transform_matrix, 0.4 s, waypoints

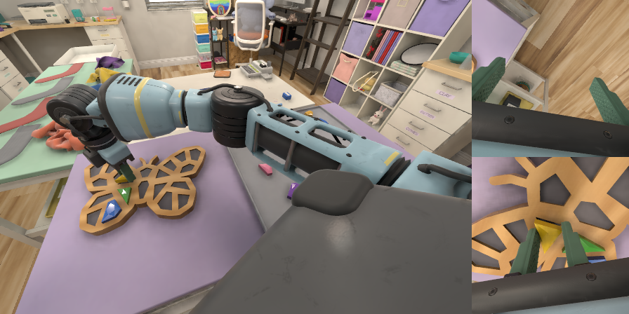R 633 -41 45, 0 0 -100, -97 -23 0, 29. L 414 335 286, 0 0 -100, 0 100 0, 110. Base. Head -43 46. Camera 197 -55 433, 51 -47 -72, -68 -73 0
right matrix: 0.231 -0.973 0.004 0.633 -0.973 -0.231 0.005 -0.041 -0.004 -0.005 -1.000 0.045; gripper: 0.029
left matrix: -1.000 0.000 0.000 0.414 0.000 1.000 0.000 0.335 0.000 0.000 -1.000 0.286; gripper: 0.110
base: 0.000 0.000 0.000
head: -0.749 0.800

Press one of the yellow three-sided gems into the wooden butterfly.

right matrix: 0.231 -0.973 0.005 0.633 -0.973 -0.231 0.005 -0.039 -0.003 -0.006 -1.000 0.038; gripper: 0.021
left matrix: -1.000 0.000 0.000 0.414 0.000 1.000 0.001 0.336 0.000 0.001 -1.000 0.286
head: -0.747 0.800
